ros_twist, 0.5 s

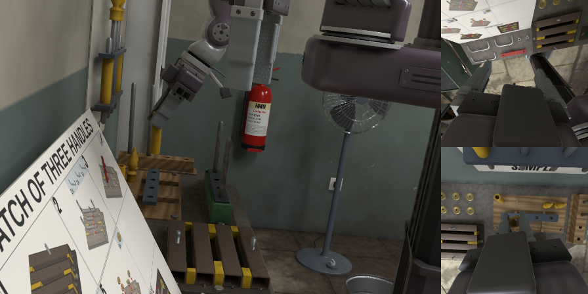R 444 7 181, 43 22 -87, 55 -83 6, 21. L 165 409 336, 1 0 -100, 0 -100 0, 94. Camera 33 987 386, 25 -94 -23, -95 -29 13

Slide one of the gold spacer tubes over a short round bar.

right_twist: {linear: {x: -0.185, y: -0.023, z: 0.123}, angular: {x: -0.09, y: -0.01, z: 0.58}}
right_gripper: {position: 0.001}
left_twist: {linear: {x: -0.001, y: 0.000, z: 0.000}, angular: {x: 0.00, y: 0.00, z: 0.00}}
left_gripper: {position: 0.094}
